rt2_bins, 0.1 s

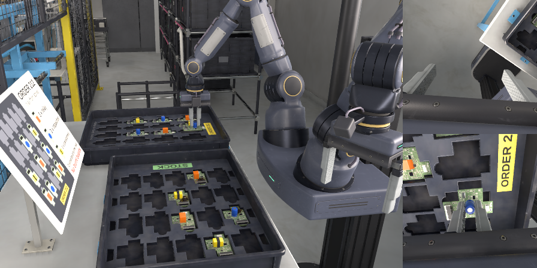R 352 -345 97, 0 1 -100, -100 0 0, 15. L 187 484 275, 0 0 -100, 48 -88 0, 110. Base. Camera 554 1011 624, -15 -91 -39, -99 16 1

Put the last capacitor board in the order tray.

0 128 127 120 128 128 128 234 128 128 128 128 128 128 0 128 128 128
